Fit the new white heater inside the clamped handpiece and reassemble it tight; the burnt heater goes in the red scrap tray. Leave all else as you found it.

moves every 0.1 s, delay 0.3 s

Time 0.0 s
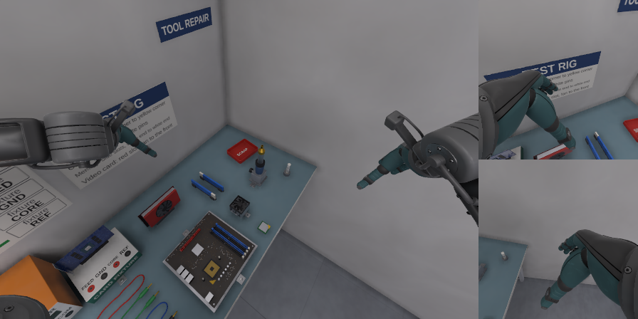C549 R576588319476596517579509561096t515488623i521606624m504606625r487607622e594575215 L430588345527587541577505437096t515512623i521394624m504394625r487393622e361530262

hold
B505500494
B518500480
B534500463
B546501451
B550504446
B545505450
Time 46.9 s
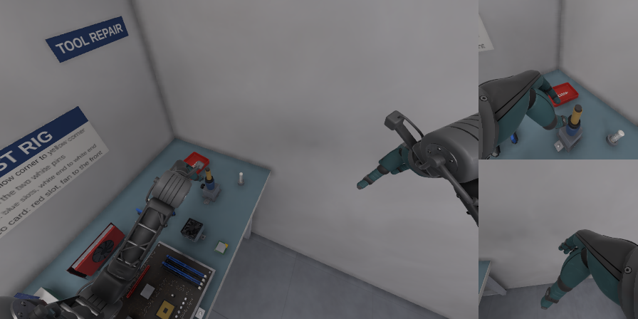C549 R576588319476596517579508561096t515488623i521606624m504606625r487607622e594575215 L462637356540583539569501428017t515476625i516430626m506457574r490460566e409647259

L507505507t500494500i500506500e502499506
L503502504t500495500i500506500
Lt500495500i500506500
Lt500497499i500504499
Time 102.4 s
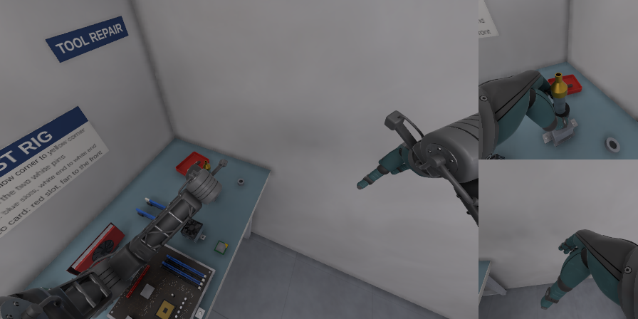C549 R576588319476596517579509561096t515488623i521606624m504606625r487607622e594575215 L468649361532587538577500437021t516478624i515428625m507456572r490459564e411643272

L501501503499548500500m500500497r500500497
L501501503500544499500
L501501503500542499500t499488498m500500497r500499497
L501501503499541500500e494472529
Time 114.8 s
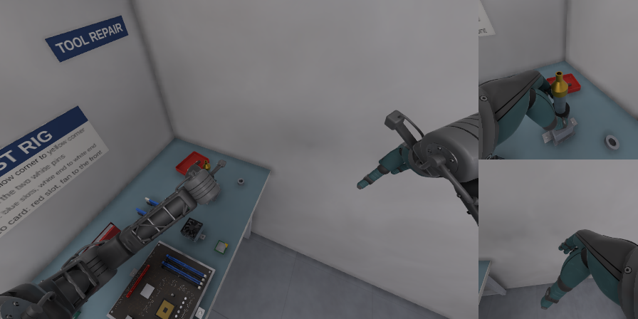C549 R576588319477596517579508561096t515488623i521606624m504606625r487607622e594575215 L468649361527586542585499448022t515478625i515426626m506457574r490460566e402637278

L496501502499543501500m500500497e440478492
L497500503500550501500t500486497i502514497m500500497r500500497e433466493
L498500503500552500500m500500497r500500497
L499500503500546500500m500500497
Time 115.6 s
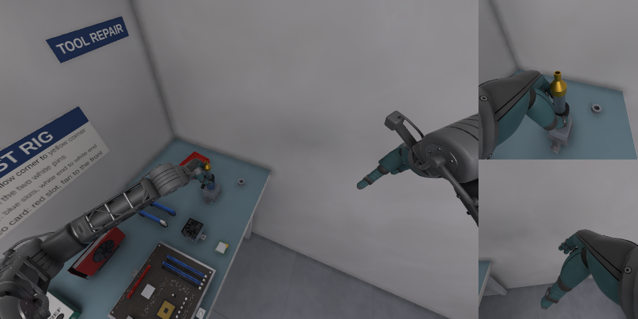C549 R576588319476596517579509561096t515488623i521606624m504606625r487607622e594575215 L468649361548587508516500401020t516477624i516428626m507456568r490460560e377622277

L501500500
Lt500487497m500499498r500499499
hold
L500500500500502500500t502476493i504525493m500499500r500499500
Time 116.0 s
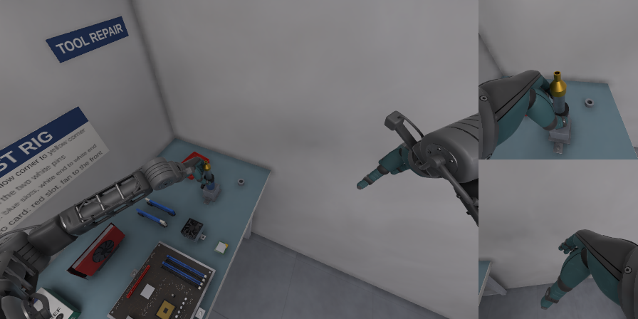C549 R576588319476596517579509561096t515488623i521606624m504606625r487607622e594575215 L468649361550587501501500400020t515477624i515428625m507456565r490459557e373615279

L500501500500506500500t503464486i506536486e495489505
L500501501500512500500t503462484i506539484m500499500r500499500
L500501501499516500500t503462484i506539483m500500499r500499499
L501501501499519500500
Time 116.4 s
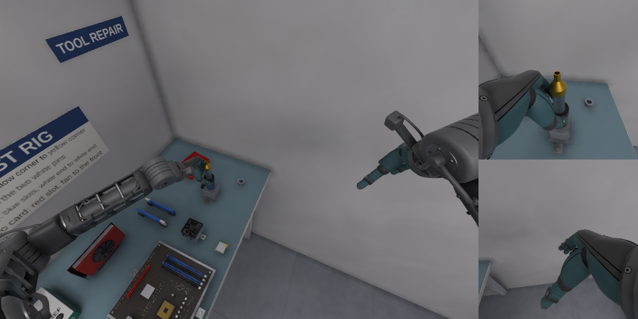C549 R576588319476596517579509561096t515488623i521606624m504606625r487607622e594575215 L468649361550587499499500400020t515476624i515428625m507455564r490458557e373615279

L501501501500520500500
L501500501500519500500t504462484
L502500501500519500500
L502501502500520500500
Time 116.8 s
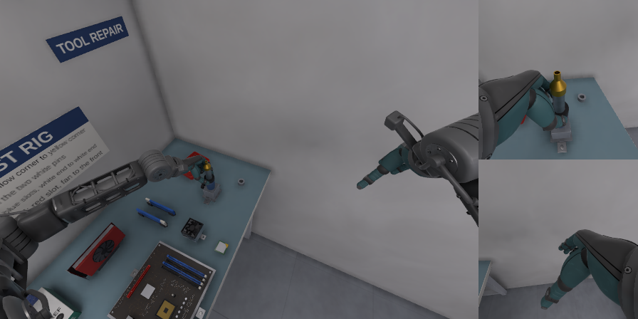C549 R576588319476596517579509561096t515488623i521606624m504606625r487607622e594575215 L468649362547587485471499404019t515475624i516428625m507455563r490457556e369603285

L501501502500520500500
L502501501500520499500
L502500501500520500500
L502500501500520500500
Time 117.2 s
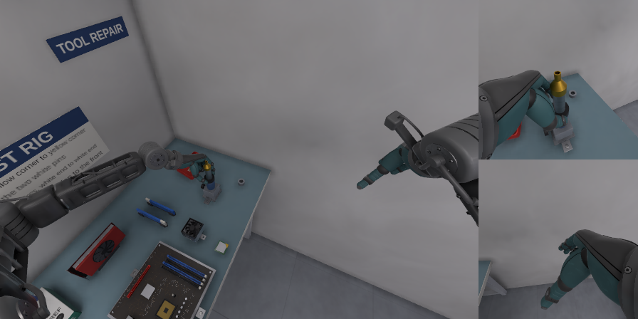C549 R576588319476596517579509561096t515488623i521606624m504606625r487607622e594575215 L468649362542587474449499414019t515476624i516428625m507455563r490457556e370600289

L502500501500520500500
L500500500500498500500
L500500499
Li505536485
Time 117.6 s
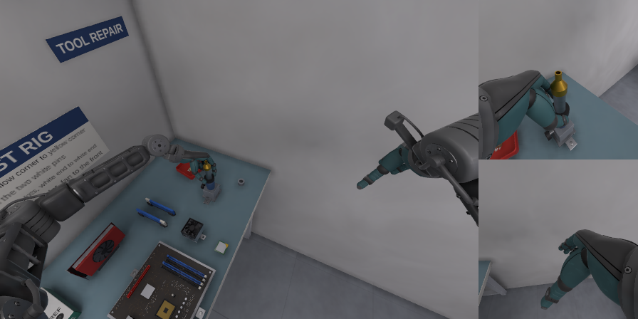C549 R576588319476596517579509561096t515488623i521606624m504606625r487607622e594575215 L468649362532587462424500435019t518476624i516429625m507455563r490457556e379606294

hold
hold
L501500500500504500500
L502501500501509499500
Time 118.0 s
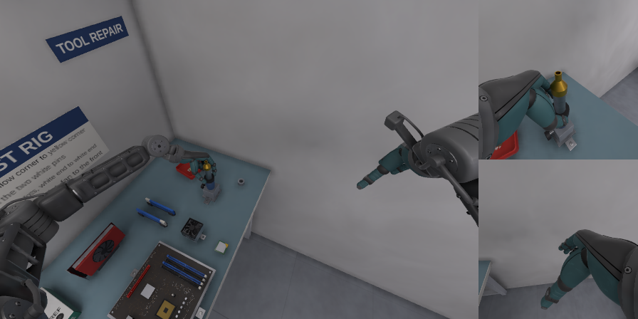C549 R576588319476596517579509561096t515488623i521606624m504606625r487607622e594575215 L468649362535587465430499428019t516476624i516429625m507455563r490457556e376605293

L502501500501515499500
L502501500500518500500
L502500501500520501500
L502500500500519500500
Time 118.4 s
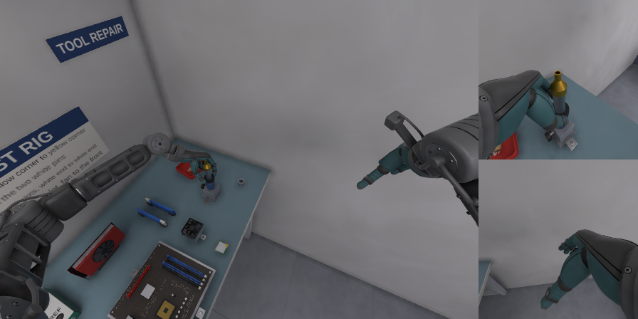C549 R576588319476596517579509561096t515488623i521606624m504606625r487607622e594575215 L468649362532587462422501437019t517476624i514429625m507455563r490457556e380607295

L500500499500497500500
Lt498460483i507537484
hold
hold
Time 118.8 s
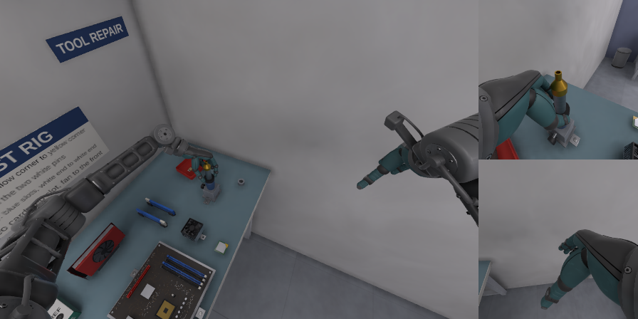C549 R576588319476596517579508561096t515488623i521606624m504606625r487607622e594575215 L468649363524587456411501454020t520477625i514430625m507455563r490457556e386609299

hold
L501501500499505500500t499461483
L502501500499509500500
L502501499499512500500
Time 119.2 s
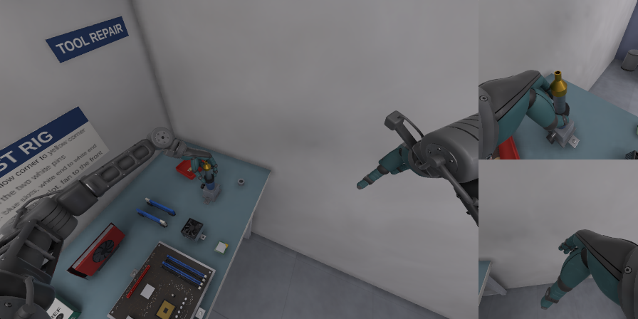C549 R576588319476596517579509561096t515488623i521606624m504606625r487607622e594575215 L468649362527587459416501446019t518476624i514429625m507455563r490457556e383608297

L501501499500512500500
L500500500500498500500t497460483
L500500499
hold
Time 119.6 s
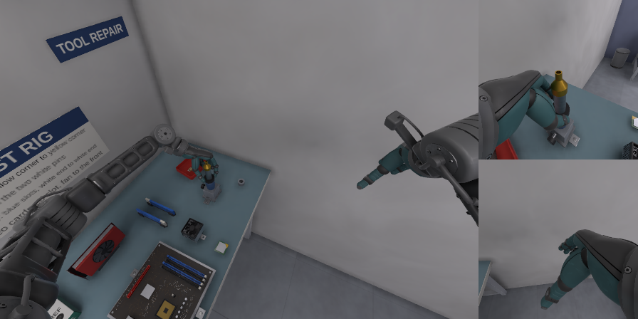C549 R576588319476596517579509561096t515488623i521606624m504606625r487607622e594575215 L468649362522587455410501457019t519477625i514429625m507455563r490457556e387610299

hold
hold
Lt497469489i505529490
Lt499489498i502510498
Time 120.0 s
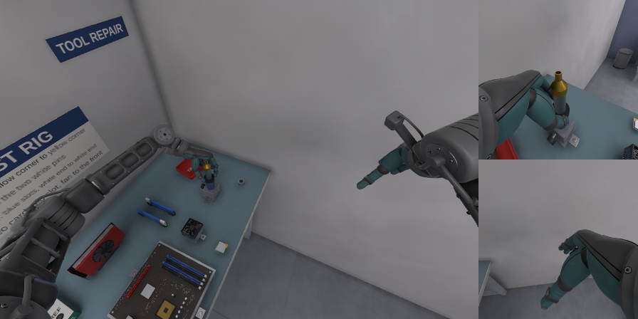C549 R576588319476596517579509561096t515488623i521606624m504606625r487607622e594575215 L468649362524587456412501453020t517477624i514430625m507455563r490457556e386609299

Lt500501500i500499500
Lt500503500i500497500
Lt499504499i500495500
Lt498516499i500484500m500501505r500502504
Lt498514499i501486500m500502507r500501505
Lt498508500i501494500m500502508r500501505
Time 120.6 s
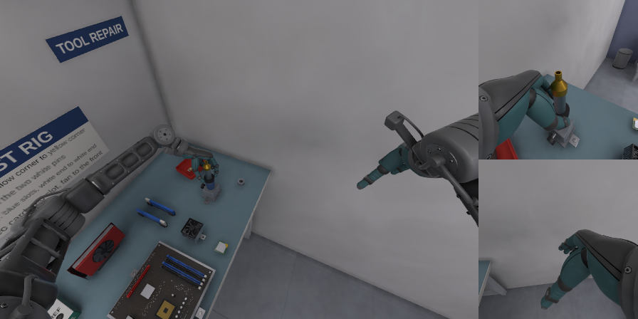C549 R576588319476596517579509561096t515488623i521606624m504606625r487607622e594575215 L468649362524587456412501453024t518480625i514427625m507455563r490457556e386609299

Lm500500506r500501505
Lt499498500m500499504r500501505
Lr500501504
Lt500499500
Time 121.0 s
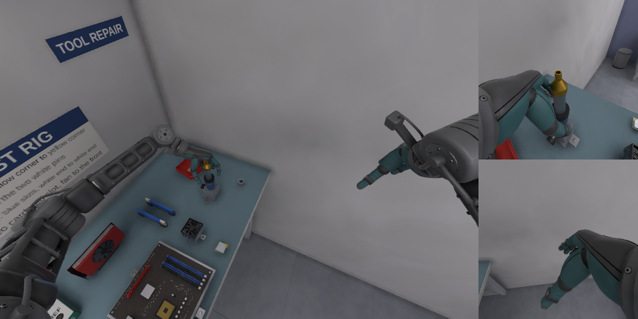C549 R576588319476596517579509561096t515488623i521606624m504606625r487607622e594575215 L468649362524586456412500453041t516492624i515415625m507457571r490458562e386609299

L500499501t500505500i500494500m500500501
L497495505500499500500t500517500i500483500
L494490510500497500500t500521499i500480499
L490481516500495500500i500486498
L485474520499493500500
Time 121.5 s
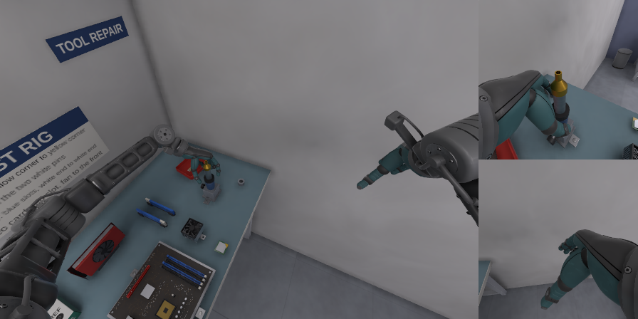C549 R576588319476596517579509561096t515488623i521606624m504606625r487607622e594575215 L468649363524586456412501453041t515492624i515415625m507456574r490459566e387609299

L480466520498488499500
L477461516497485497500
L477463511497485497500
L480469508497486498500
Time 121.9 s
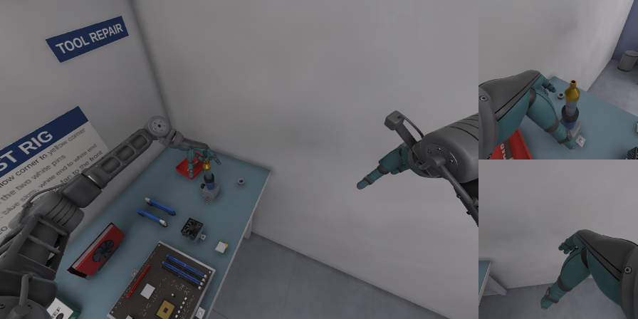C549 R576588319476596517579509561096t515488623i521606624m504606625r487607622e594575215 L464642369527586457415500447072t515512623i515395624m507456574r490459566e386606301

L486477506497489498500
L490485504498493498500
L495492502
L499498500500499500500e497495500
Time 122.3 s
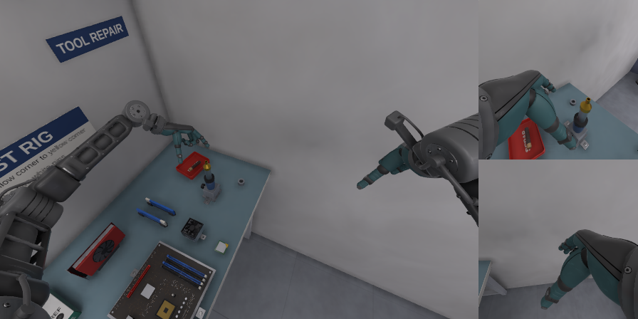C549 R576588319476596517579509561096t515488623i521606624m504606625r487607622e594575215 L455626375539583461429500430072t515512623i515395624m507456574r490459566e378598298

L501500500
hold
hold
hold
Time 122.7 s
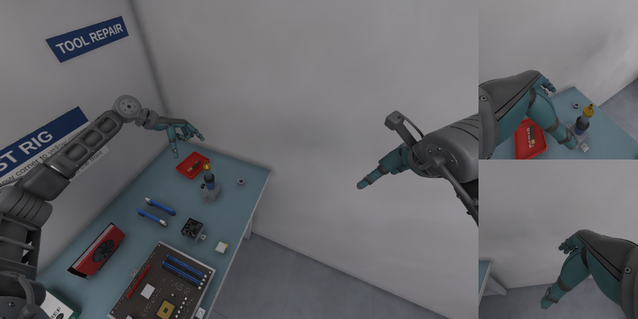C549 R576588319476596517579509561096t515488623i521606624m504606625r487607622e594575215 L453622376543582462434500425072t515512623i515395624m507456574r490459566e375596297

hold
hold
hold
hold
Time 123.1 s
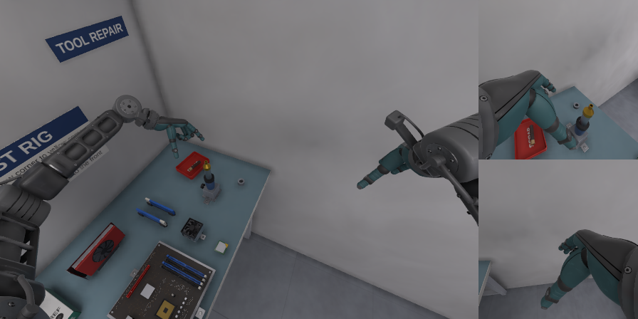C549 R576588319476596517579509561096t515488623i521606624m504606625r487607622e594575215 L453622376543582462434500425072t515512623i515395624m507456574r490459566e375595297

hold
hold
hold
hold
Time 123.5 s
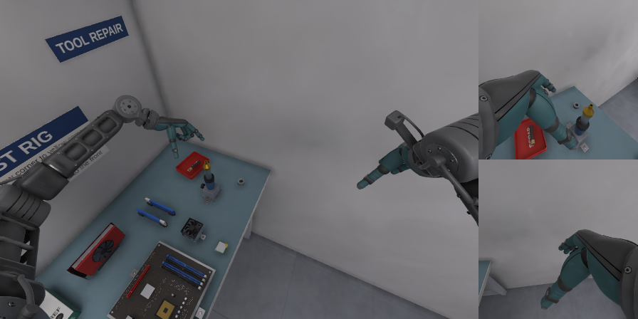C549 R576588319476596517579509561096t515488623i521606624m504606625r487607622e594575215 L453622376543582462434500425072t515512623i515395624m507456574r490459566e375595297

hold
hold
hold
hold
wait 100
done
